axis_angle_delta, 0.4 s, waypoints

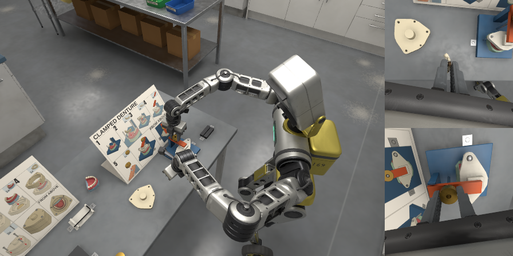R 549 -62 110, 0 0 -100, -95 30 0, 29. L 508 163 173, 35 -24 -91, -57 -82 0, 8. Base. Camera 326 665 1087, 12 -63 -77, -98 -17 -1

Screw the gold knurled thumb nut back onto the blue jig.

right position: 0.0 0.0 0.4; rotation: 0.00 0.00 1.00 38.1; gripper: 4.1
left position: 0.0 0.0 0.0; rotation: -0.56 -0.62 -0.55 0.2; gripper: 0.0
base: 0.0 0.0 0.0
